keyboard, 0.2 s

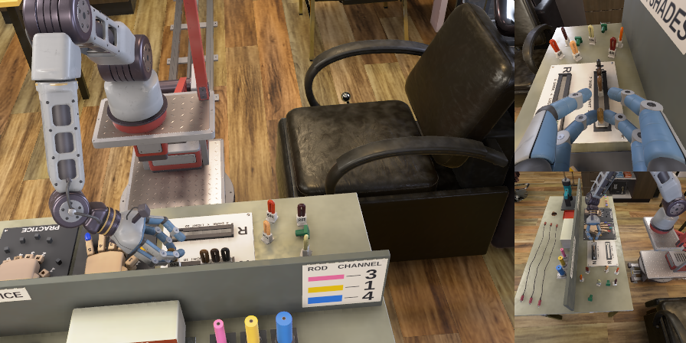R -240 993 792, 75 66 5, 4 3 -100, 23, tips 18 -20 147, 18 19 146, -18 10 144, -18 -10 145. Camera 1077, -4 69 72, 100 5 0

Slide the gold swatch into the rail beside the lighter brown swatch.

> f1
